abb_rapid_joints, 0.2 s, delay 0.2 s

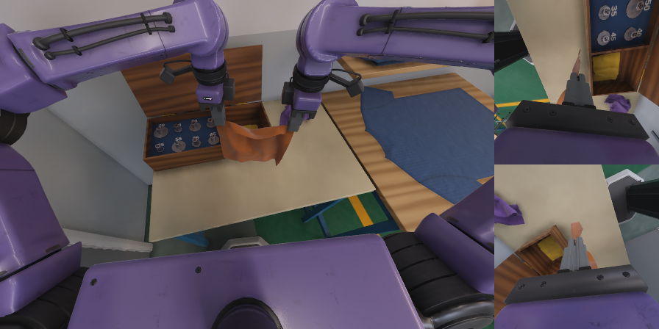R joints 150 41 51 115 -20 -97 6, 414 -160 274, 1 0 -100, -98 20 -1, 2. L joints 122 24 79 95 -26 -110 3, 454 35 274, 0 0 -100, 98 -20 0, 2. Torso joints 699. Base. Head -6 60. Camera 116 -7 608, 49 -5 -87, -10 -100 0
T_ROB_R: MoveAbsJ [150.0,41.1,50.9,115.0,-20.1,-96.8,5.9], vmax, fine, tool0;
T_ROB_R: g_MoveTo 2.3;
T_ROB_L: MoveAbsJ [121.7,23.9,79.4,95.3,-25.7,-110.1,2.8], vmax, fine, tool0;
T_ROB_L: g_MoveTo 2.5;
Set_torso [699.0];
Set_base [0.0,0.0,0.0];
Set_head [-5.6,60.2];

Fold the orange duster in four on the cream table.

T_ROB_R: MoveAbsJ [156.1,34.4,52.1,121.7,-15.1,-89.3,25.3], vmax, fine, tool0;
T_ROB_R: g_MoveTo 0.0;
T_ROB_L: MoveAbsJ [118.3,30.4,83.0,99.0,-26.7,-115.3,-10.9], vmax, fine, tool0;
T_ROB_L: g_MoveTo 0.0;
